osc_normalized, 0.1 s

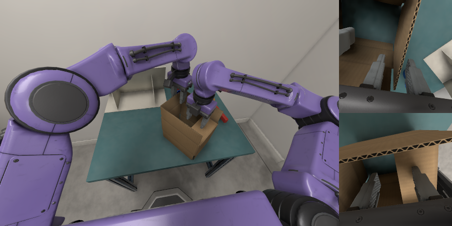R 393 -163 183, 0 -1 -100, -78 -63 1, 60. L 508 -106 215, 1 0 -100, 77 63 1, 39. Base. Head -8 50. Camera 126 -11 571, 64 -9 -77, -14 -99 0

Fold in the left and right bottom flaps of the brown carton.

[0.000, 0.000, 0.000, 0.000, 0.000, 0.000, -0.28, 0.003, 0.002, -0.002, 0.000, 0.000, 0.000, -0.05, 0.000, 0.000, 0.000, 0.000, 0.000]
